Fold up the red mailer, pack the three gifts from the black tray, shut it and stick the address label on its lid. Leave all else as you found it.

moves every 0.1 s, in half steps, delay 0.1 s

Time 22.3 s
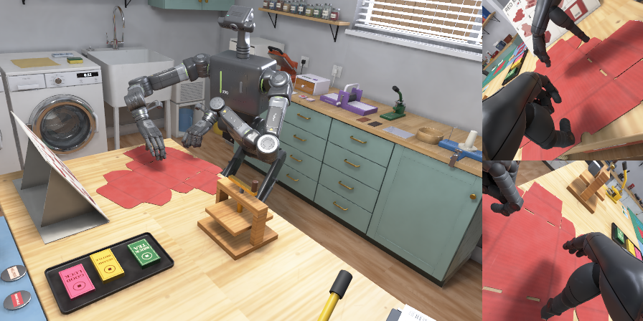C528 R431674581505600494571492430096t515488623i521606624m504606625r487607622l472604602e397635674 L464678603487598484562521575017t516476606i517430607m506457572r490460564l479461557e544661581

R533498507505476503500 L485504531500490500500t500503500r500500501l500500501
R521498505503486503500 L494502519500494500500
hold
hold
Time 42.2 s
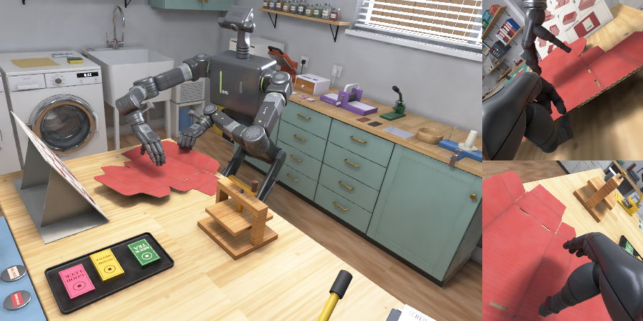C528 R430672565502600499582498442096t526492625i522609623m504608625r487608622l472604602e407629653 L456682603477591466553541574000t517469609i520454604m506455563r490457556l478458550e533650578

Rt536588459i505530476m500537481r497525486l492512490
Rt495580455m500525485r496526482l491514488
Rt478550470m500512490l492513487
Rt484518490i500503496m500507494r499506495l496505494
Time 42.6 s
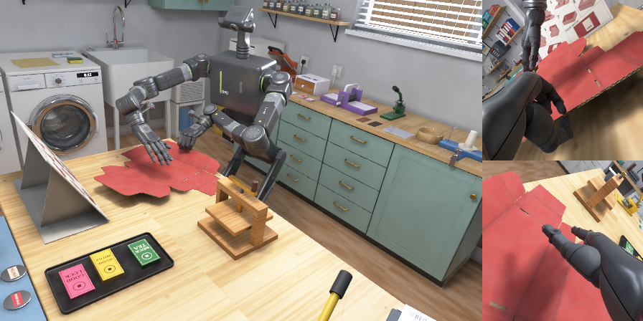C528 R430672565502600499582498442037t571592580i526639602m504647608r483638604l463617593e407629653 L456682603477591467553541574000t517469609i520454604m506455563r490457556l478458550e533650578

Rt495500502i497493507m500497503r500498501l498502497
Rt497486510i491463523m499459520r501475515l500493506
Rt488473512i492431525m500410507r503431514l505460515
Rt476462507i496422513m502407468r506408479l513428495
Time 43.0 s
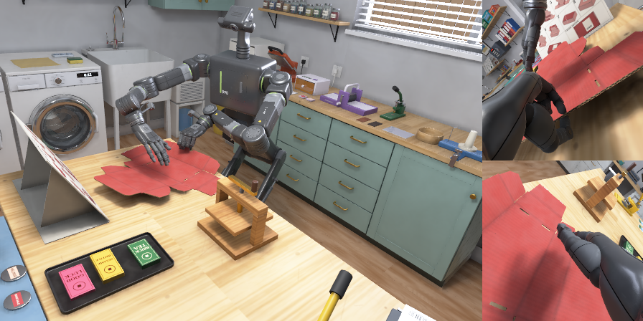C528 R430672565502600499582498442012t557593584i520617619m503623622r484625613l462613595e407630653 L456682603477591466553541574000t517469609i520454604m506455563r490457556l478458550e533650578

Rt469458495i499450501m503441450r506430453l515432464
Rt477469494i499479497r504471456l504464456
Ri500492498m501497487r501495480l505492475
Rt493494497i500496499r500499493l503500494
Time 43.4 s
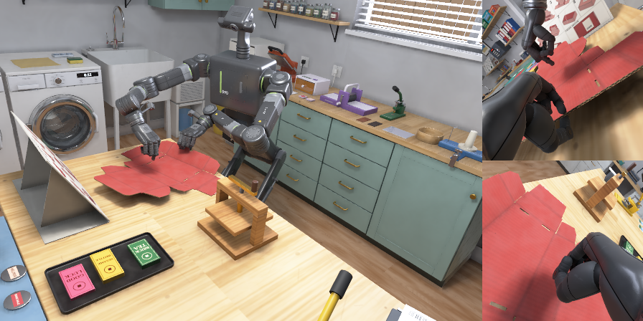C528 R430672565502600499582498442000t527547583i517553626m506544577r490540572l476538565e407630653 L456682603477591466553541574000t517469609i520454604m506455563r490457556l478458550e533650578

R500496500500502500500t497499498i500497499r500500495l501501497 Lt498496497i502508494
R491486496500512500500t499499499i500498499l501501497 Lt500498499i501503498
R479474491502526500500t498499499 Lt500501500i500499500
R470464489502536500500 L503498505t500501499
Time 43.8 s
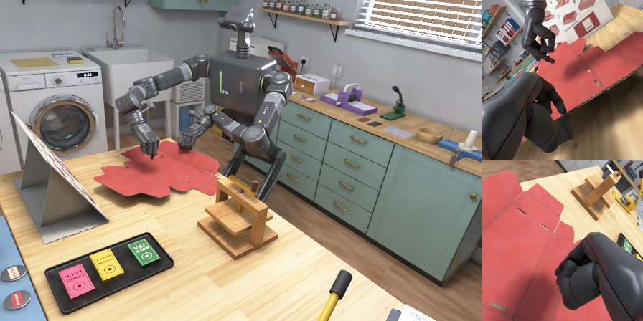C528 R429671564502600499579498439000t522545581i517548624m506544575r490540566l478539560e407629654 L456682603477591467553541574000t517469609i520454604m506455563r490457556l478458550e533650578

R466462488502538500500t499500499 L507498508t500502500i500499501
R466464488502538500500 L510498512t500503499i500498501
R466470486504540501500 L513498515t500505500i499492502m500500502r500501501l500501501
R466476486503540503500 L515496518t499509499i497481502m500501506r500501502l501503503
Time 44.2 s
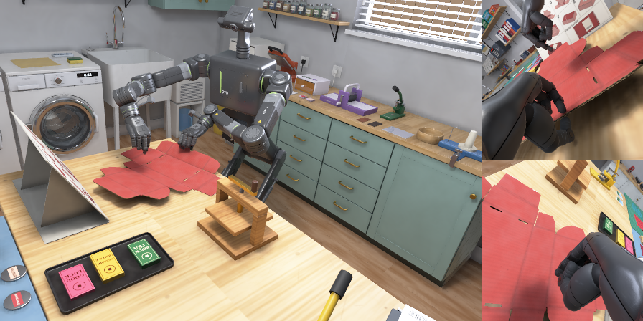C528 R422664562502600501561499421000t521544580i517548624m506544575r490540566l478539560e405626655 L457682604477591467553541574004t517473609i520452605m506455563r490457556l478458550e532651578

R466482486502540502500 L513490517t498511500i497478502m500500506r500502506l500501504
R466486488502538500500 L510466512t498514506i497479501m500500506r500501504l501502504
R466490488502538500500 L510440502t498514512i497482507m500500505l501501505e500502502
R466494488502540500500 L517426469505502497500t500517514i498483515m500501504r500502503e531492482
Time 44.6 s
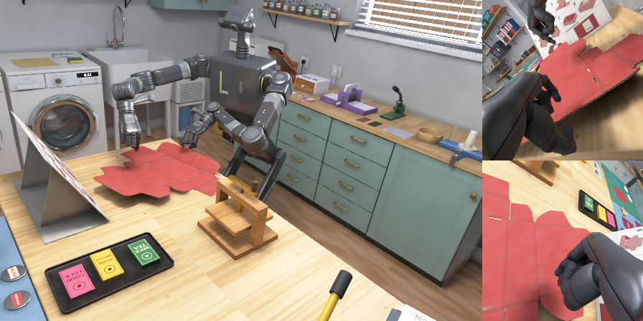C528 R415661559502600502537501407000t521544580i517548624m506544575r490540566l478539560e403623656 L459678607477591467553541574031t515487612i517426608m506456570r490459561l478461555e531652579

R466496486502540500500 L527432432510506492500t503518509i499483516m500501503r500502503l500499503e564472459
R466496486504540501500 L535444399513510489500t502515503i500484510r500501503l500500502e595452441
R469500485503538503500e504482491 L540460386515510487500t499509500i500489503m500500501e613446443
R468500487503538503500 L547474381516510485500t498505499r500499501e625448454
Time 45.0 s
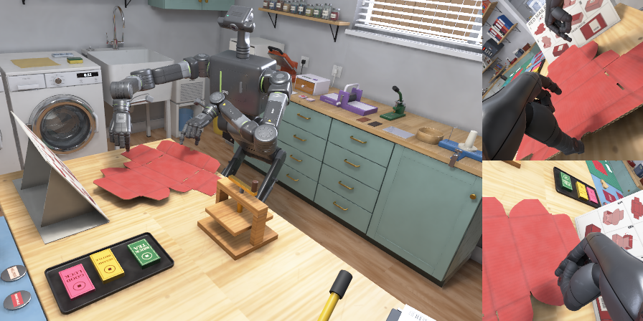C528 R408661556502600504511504401000t521544580i517548624m506544575r490540566l478539560e403620656 L464667593481595474558532574064t517508624i515402625m506457574r490461564l478461559e542647573

R466500488502538502500 L550484386515510487500t499501500r500499501e628450469
R466500488502540500500 L557504392515512487500t500498501r500499501e628458485
R466504488502540500500 L562522395515510487500t500497501e624466497
R466504488502540500500 L569538403515510489500t500497501r500500501e613474509
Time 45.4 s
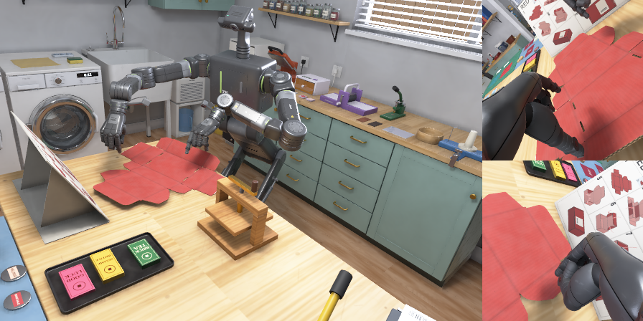C528 R401661553503600505485505401000t521544580i517548624m506544575r490540566l478539560e405617654 L475665572489598485566518573067t515510624i515400625m506457574r490460565l478461559e566637566

R466502488502538502500 L569546409513508489500e599480514
R463500490503538503500 L565546418510508490500e580482516
R463502490504538501500 L559544427510508490500e560484515
R465502490504538501500 L547534443510506492500e543486511
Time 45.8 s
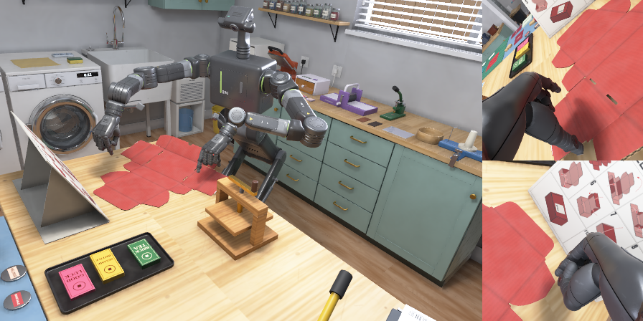C528 R394662551504600506460507409000t521544580i517548624m506544575r490540566l478539560e408616649 L488675554496600495571507570065t515508624i515400625m506457574r490460566l478461559e586633569

R469500491502534500500 L534524456508504493500
R482500496500522502500 L519514478
R492500500
L500498502
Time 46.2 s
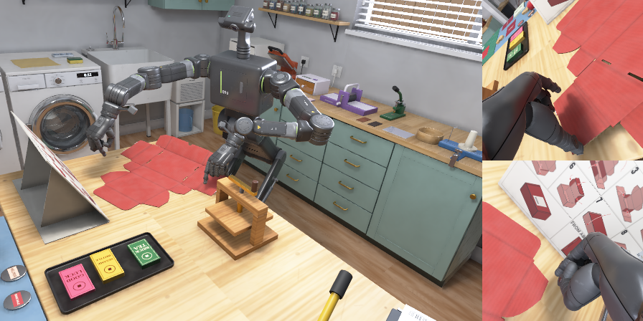C528 R389663549505600507443508419000t521544580i517548624m506544575r490540566l478539560e413614644 L495679547499600500573501568064t515508624i515400625m506457574r490460566l478461559e592631571

hold
hold
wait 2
L499496504
L497496505
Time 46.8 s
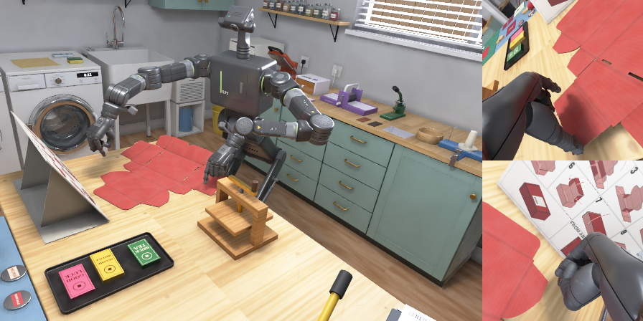C528 R389663548504600507443508418000t521544580i517548624m506544575r490540566l478539560e414614644 L495679547499600499573501568064t515508624i515400625m506457574r490460566l478461559e592631571

hold
hold
hold
B501500500
B507500500
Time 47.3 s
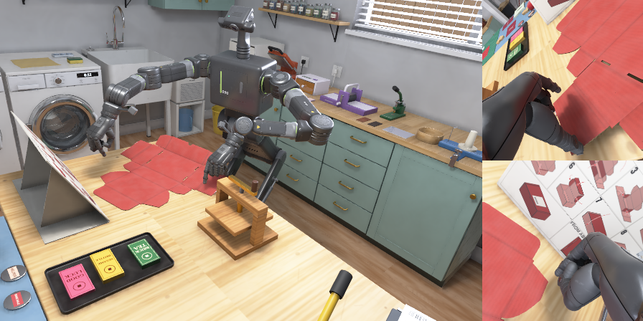C528 R389663548504600507443508418000t521544580i517548624m506544575r490540566l478539560e414614644 L494679547499600499573501568064t515508624i515400625m506457574r490460566l478461559e592631570

B516500500
B521500500
L497502497 B515500500
hold
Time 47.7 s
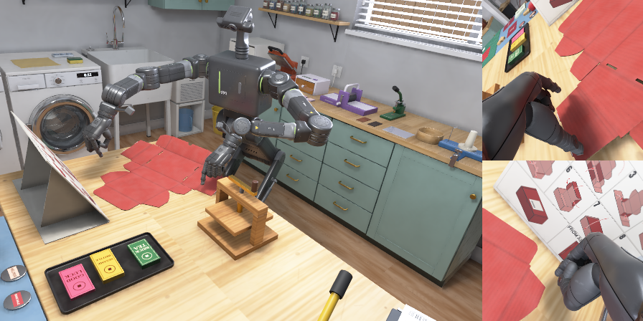C528 R386663544504600506443508418000t521544580i517548624m506544575r490540566l478539560e411614639 L492679543499600499573501568064t515508624i515400625m506457574r490460566l478461559e589631566

hold
hold
hold
hold
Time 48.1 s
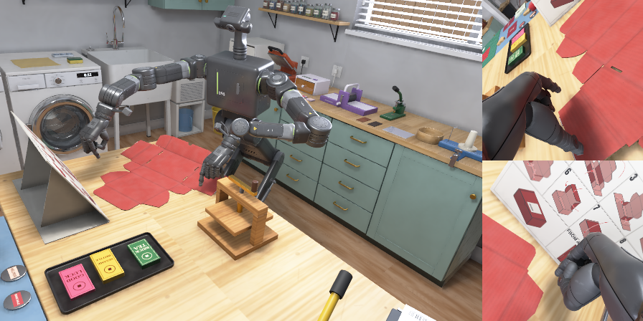C528 R386662543504600506443507418000t521544580i517548624m506544575r490540566l478539560e409614639 L491678542499600499573501568064t515508624i515400625m506457574r490460566l478461559e589631565

hold
hold
R501494504500500500500
hold
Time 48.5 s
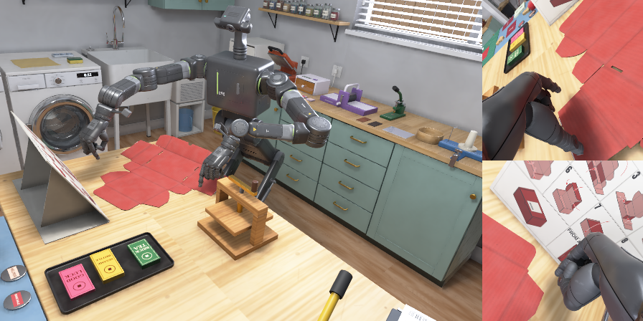C528 R385664543504600507443508418000t521544580i517548624m506544575r490540566l478539560e410614638 L491679541499600500573501568064t515508624i515400625m506457574r490460566l478461559e588631565

hold
R501502504 L501502504
R506526510 L516524522
R511554517500500498500 L529546537
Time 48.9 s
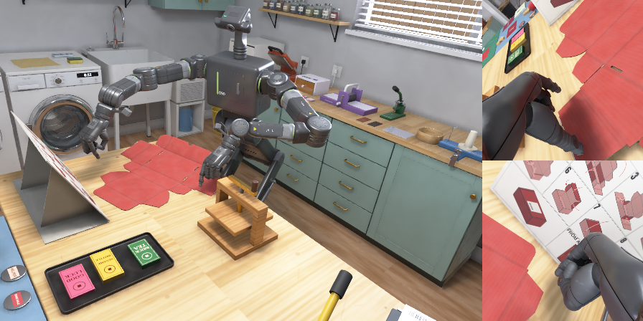C528 R385663543504600507443508418000t521544580i517548624m506544575r490540566l478539560e410614638 L491679541499600499573501568064t515508624i515400625m506457574r490460566l478461559e588631565

R506574510 L526550532
R496578499 L511540515
R495566493 L501530504
R498546500 L502528502
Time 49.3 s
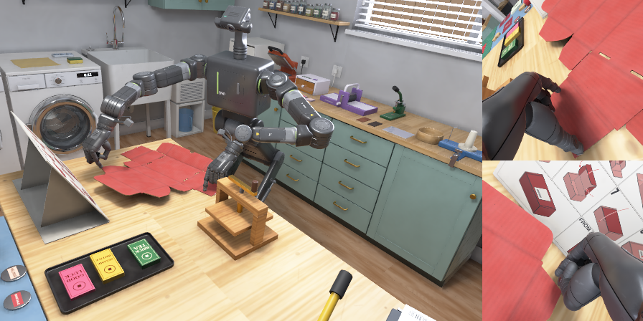C528 R386676544505600507443509418000t521544580i517548624m506544575r490540566l478539560e410621639 L495687546499600499573501568065t515508624i515400625m506457574r490460566l478461559e592633568

R508520512
R514504521 Lt501496501i501498500
R515490524498500502500
R516476522497498503500i499503501 Lt501495501
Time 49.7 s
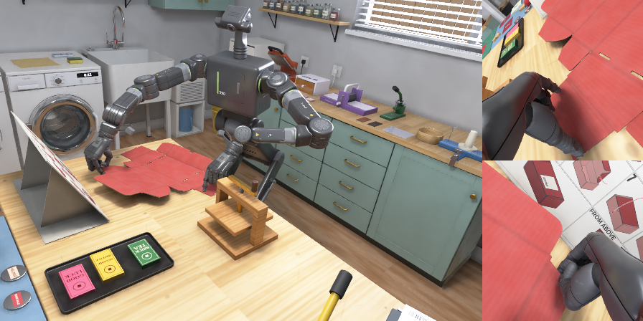C528 R387682546505600507443509418000t521544580i517548624m506544575r490540566l478539560e410624640 L494688546499600499573502568067t514510624i514400625m506457574r490460566l478461559e592634568

R517454524493498505500i499503501e456478543
R519434525489496504500i500502501 L505528503t502494502i502498500
R522424531485486495500i500498500 Lt503493502i502497499
R524420538485474486500i501495499 Lt503492502
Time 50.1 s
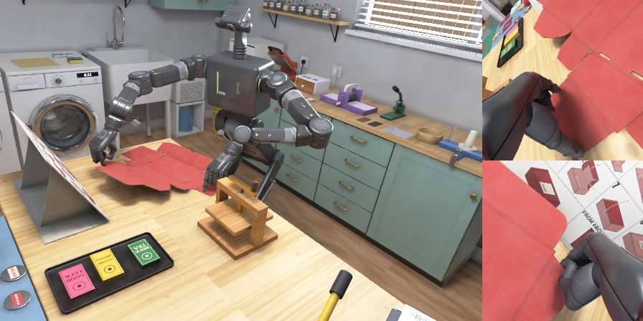C528 R390674550502600502444503417000t521544580i516555626m506544575r490540566l478539560e401621648 L494688546499600499573501568067t514511623i514400626m506457574r490460566l478461559e592634567

R530422548487462483500 Lt503492502
R535424553493456486500i501494498 Lt504491502
R542432559497454487500i501492497 Lt504490503i502496499
R549438564499452487500i501491497e472484559
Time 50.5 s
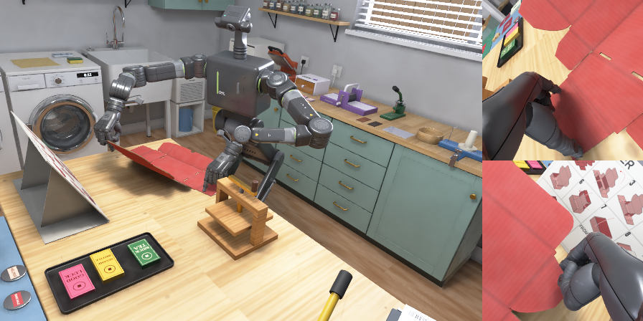C528 R396659559511599495463499407000t521544580i517552626m506544575r490540566l478539560e392619662 L494688546499600499573501568067t513511623i515401626m506457574r490460566l478461559e592634567

R552450571497454485500i501496498e474490560 Lt505489503i501495499
R553460575498456483500i501496499 Lt505489503
R556476580500460484500 Lt504492502i500498499
R558488582501462486500 Lt502491502i499505501m500500499r500500499
